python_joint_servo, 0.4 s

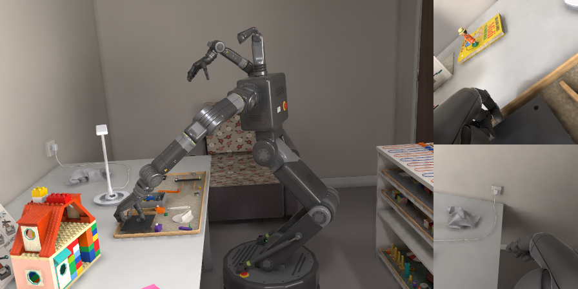R joints 105 61 -63 102 -82 83 -133, 460 -225 478, -5 41 -91, 99 12 0, 96, tips 15 -12 123, 21 106 124, 4 106 125, -13 107 122, -28 104 102. L joints 22 87 -65 56 150 -20 -47, 316 751 19, -1 0 -100, -92 -39 1, 26, tips 16 -19 107, 16 -75 108, 7 -44 70, -10 -40 62, -21 -39 56. Torso joints 285. Base. Camera -648 1992 696, 41 -88 -24, -91 -40 -7
right.servo_j([1.835, 1.066, -1.099, 1.786, -1.428, 1.442, -2.318])
right.gripper.move(0.096)
right.move_thumb(0.015, -0.012, 0.123)
right.move_index(0.021, 0.106, 0.124)
right.move_middle(0.004, 0.106, 0.125)
right.move_ring(-0.013, 0.107, 0.122)
right.move_little(-0.028, 0.104, 0.102)
left.servo_j([0.386, 1.519, -1.128, 0.976, 2.625, -0.350, -0.821])
left.gripper.move(0.026)
left.move_thumb(0.016, -0.019, 0.107)
left.move_index(0.016, -0.075, 0.108)
left.move_middle(0.007, -0.044, 0.070)
left.move_ring(-0.010, -0.040, 0.062)
left.move_little(-0.021, -0.039, 0.056)
torso.move(0.285)
base.move(0.000, 0.000, 0.000)

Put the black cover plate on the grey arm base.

left.servo_j([0.391, 1.566, -1.125, 1.024, 2.588, -0.353, -0.769])
left.gripper.move(0.011)
left.move_thumb(0.016, -0.026, 0.105)
left.move_index(0.017, -0.066, 0.105)
left.move_middle(0.007, -0.044, 0.066)
left.move_ring(-0.010, -0.040, 0.058)
left.move_little(-0.021, -0.040, 0.053)
